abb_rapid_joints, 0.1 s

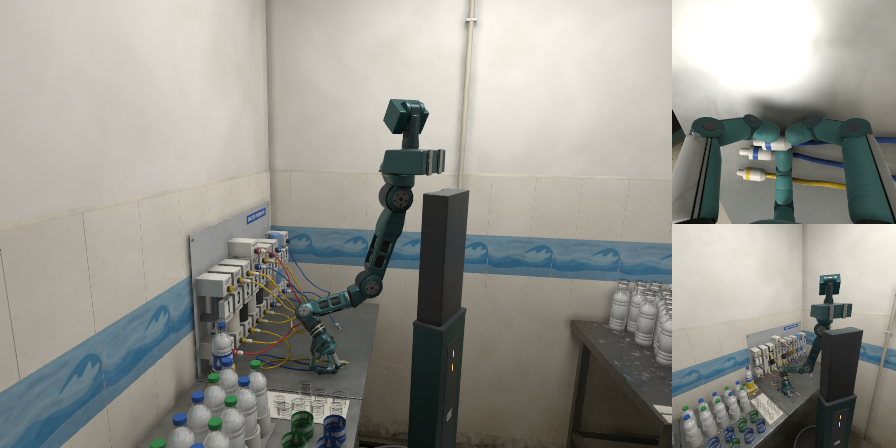R joints -48 10 67 36 -110 58, 204 239 2, -14 -10 -98, 99 -9 -14, 13, tips 0 -14 135, 10 6 134, -16 9 136. Torso joints 829. Base. Camera -641 1378 849, 57 -80 -20, -81 -59 1
MoveAbsJ [-48.3,10.2,66.6,35.6,-109.9,58.0], vmax, fine, tool0;
g_MoveTo 12.6;
Set_thumb [0.0,-13.9,134.7];
Set_index [9.6,5.5,133.6];
Set_middle [-16.4,9.5,135.5];
Set_torso [828.5];
Set_base [0.0,0.0,0.0];

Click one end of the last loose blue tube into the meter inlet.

MoveAbsJ [-48.3,10.2,66.3,35.5,-109.7,57.7], vmax, fine, tool0;
g_MoveTo 0.0;
Set_thumb [0.0,0.5,123.9];
Set_index [-7.7,-4.5,117.0];
Set_middle [6.8,-3.7,116.9];
